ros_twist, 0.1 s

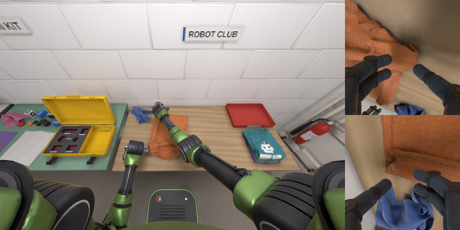R 734 130 73, 28 16 -95, -96 -4 -28, 30, tips 0 -24 146, 12 23 147, -12 23 147. L 410 197 69, 35 -27 -90, -6 95 -31, 30, tips 0 24 145, 12 -23 146, -12 -23 146. Base. Head 0 52. Camera 109 1 856, 61 0 -79, 0 -100 0

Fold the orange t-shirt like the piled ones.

right_twist: {linear: {x: -0.093, y: -0.010, z: 0.112}, angular: {x: -0.02, y: 0.00, z: -0.17}}
right_gripper: {position: 0.030}
right_thumb: {thumb_x: 0.000, thumb_y: 0.000, thumb_z: 0.000}
right_index: {index_x: 0.000, index_y: 0.000, index_z: 0.000}
right_middle: {middle_x: 0.000, middle_y: 0.000, middle_z: 0.000}
left_twist: {linear: {x: -0.032, y: 0.091, z: 0.060}, angular: {x: -0.31, y: 0.13, z: -0.12}}
left_gripper: {position: 0.030}
left_thumb: {thumb_x: 0.000, thumb_y: 0.000, thumb_z: 0.000}
left_index: {index_x: 0.000, index_y: 0.000, index_z: 0.000}
left_middle: {middle_x: 0.000, middle_y: 0.000, middle_z: 0.000}
cmd_vel: {linear: {x: 0.000, y: 0.000}, angular: {z: 0.00}}
head: {pan: 0.00, tilt: 0.00}
